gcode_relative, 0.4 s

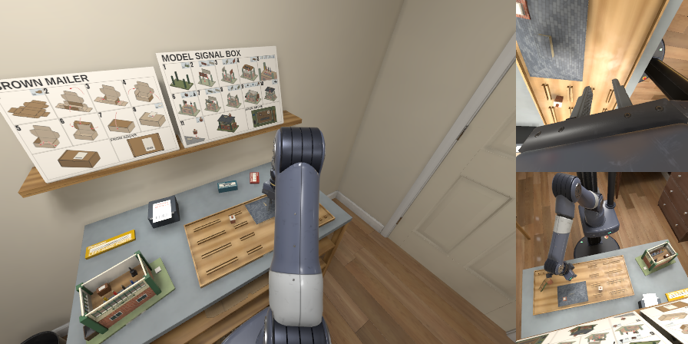R 458 -222 117, -14 21 -97, -90 -44 4, 39. Base. Camera 16 109 755, 68 -39 -62, -50 -87 0

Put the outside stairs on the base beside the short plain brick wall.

G91 G1 X-1.0 Y-96.2 Z-10.9 A4.3 B0.9 C1.8 S39.1
